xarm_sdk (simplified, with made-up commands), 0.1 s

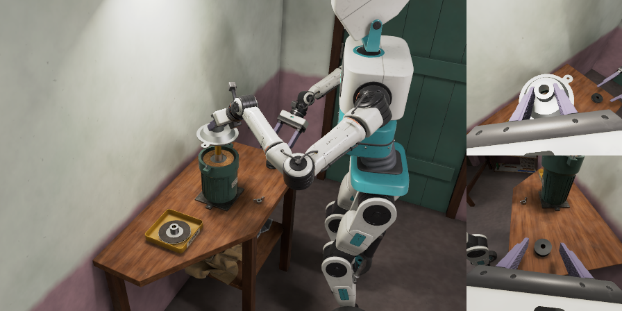R 374 -161 75, 39 63 -67, 85 -53 0, 82. L 570 102 335, 50 -54 -67, -74 -68 0, 48. Base. Camera 204 1543 1252, 17 -80 -58, -98 -20 -1
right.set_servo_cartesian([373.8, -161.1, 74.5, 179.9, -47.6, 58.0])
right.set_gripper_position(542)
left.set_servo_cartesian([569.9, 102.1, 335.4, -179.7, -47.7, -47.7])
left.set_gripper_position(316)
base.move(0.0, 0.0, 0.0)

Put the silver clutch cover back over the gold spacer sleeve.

right.set_servo_cartesian([373.8, -160.7, 75.4, 179.9, -47.5, 58.0])
left.set_servo_cartesian([569.1, 102.7, 310.3, -179.6, -48.0, -47.7])
left.set_gripper_position(249)
base.move(-0.2, 0.0, 0.0)
